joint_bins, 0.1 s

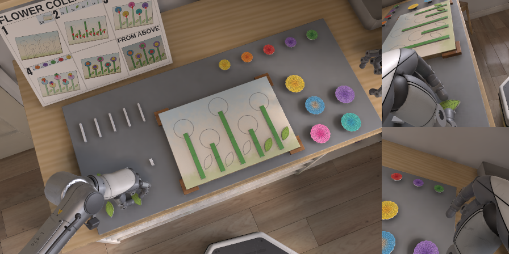R joints 61 99 -54 107 -83 52 -142, 568 -368 160, 2 28 -96, 100 -9 0, 40, tips 13 12 129, 16 89 130, 7 47 80, -11 44 72. L joints 54 98 -58 130 129 -51 -31, 424 307 34, -26 -11 -96, -39 92 0, 5, tips 17 -35 123, 18 -66 124, 7 -47 77, -11 -44 68. Torso joints 575. Base. Camera 250 194 1089, 31 -7 -95, -24 -97 0

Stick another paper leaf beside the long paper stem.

128 128 128 128 128 128 128 99 128 128 128 128 128 128 128 128 128 128 128 128 129 127 129 127 130 125 127 0 128 128 128 128 128 128 128 128 128 128 128 128 128 128 128 128
